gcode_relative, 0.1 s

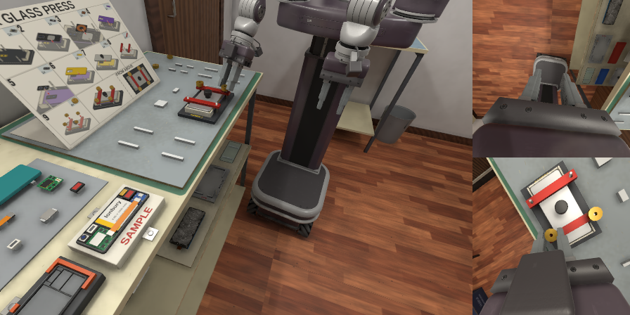R 386 -267 913, 47 -11 -88, -23 -97 0, 25. L 412 53 949, -1 -1 -100, 0 -100 1, 40. Base. Camera 1019 48 1253, -68 -28 -68, -43 90 6

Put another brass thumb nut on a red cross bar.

T1 G91 G1 X0.1 Y-1.6 Z-1.0 A0.0 B0.0 C0.0 S0.0
